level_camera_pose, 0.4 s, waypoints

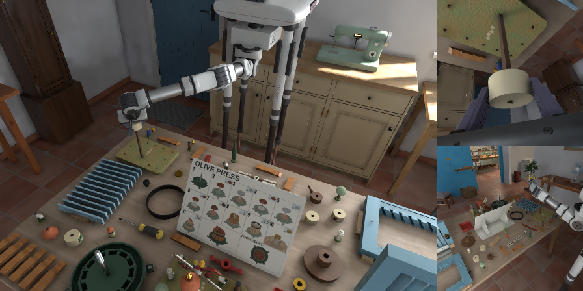R -357 740 1024, -17 81 55, -95 1 -30, 58. Base. Camera 972, 1 64 77, 100 -2 0
R411685506483581555405501470058 B500500500

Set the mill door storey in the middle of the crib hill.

R411719506483581555405501470054
